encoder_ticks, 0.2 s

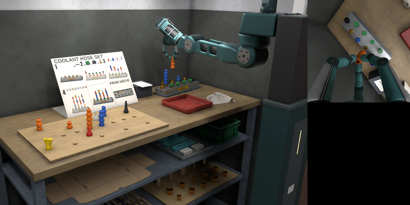R joints 2 85 29 -52 -86 -122, 723 -154 216, 11 -29 -95, -33 89 -31, 13, tips 0 -15 151, 12 7 152, -13 7 152. Torso joints 558. Base. Camera -679 1184 548, 73 -62 -31, -64 -77 2
2074,3017,2379,1460,1074,656,13,0,-15,151,12,7,152,-13,7,152,558,0,0,2048

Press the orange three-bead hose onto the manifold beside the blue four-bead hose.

2078,2960,2396,1457,1104,688,19,0,11,135,-17,-11,128,18,-14,126,558,0,0,2048
